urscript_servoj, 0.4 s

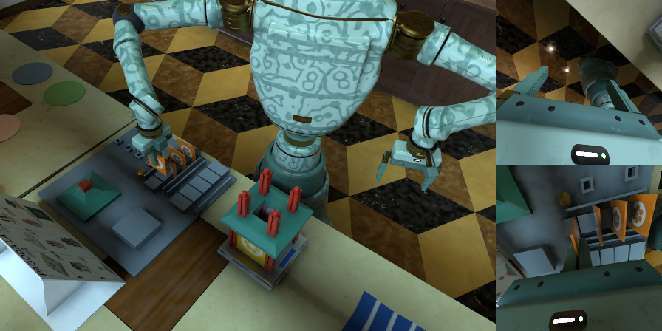R joints 70 78 -89 111 99 -82 -6, 376 -406 122, 0 0 -100, -91 41 0, 3. L joints 79 72 -82 131 -132 106 -154, 348 296 218, -1 -1 -100, 0 -100 1, 110. Torso joints 358. Base. Camera 1108 12 1009, -66 -12 -74, -23 97 5
servoj([1.2294, 1.3573, -1.5590, 1.9445, 1.7266, -1.4390, -0.1015]) # right
rq_move(249) # right
servoj([1.3706, 1.2565, -1.4255, 2.2901, -2.3069, 1.8414, -2.6927]) # left
rq_move(0) # left
set_torso([0.358])
set_base([0.000, 0.000, 0.0000])

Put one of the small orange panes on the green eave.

servoj([1.4369, 1.2574, -1.5222, 2.0146, 1.9639, -1.7411, 0.1517]) # right
rq_move(255) # right
servoj([1.3678, 1.2562, -1.4268, 2.2886, -2.3080, 1.8380, -2.6921]) # left
set_torso([0.359])
